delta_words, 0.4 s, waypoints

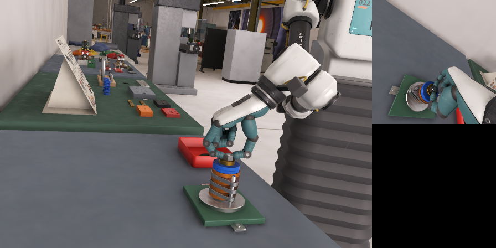R 110 234 659, 2 100 0, -100 2 1, 5, tips 16 32 106, 18 62 108, 6 43 67, -9 40 60, -21 40 54. Base. Camera 333, 3 25 97, 99 -11 0

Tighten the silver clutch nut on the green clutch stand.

R right 1 up 1 near 1 tipaway 1 cw 14 open 4t499496500i500504500m500500501r500500501l500500501 B500500500
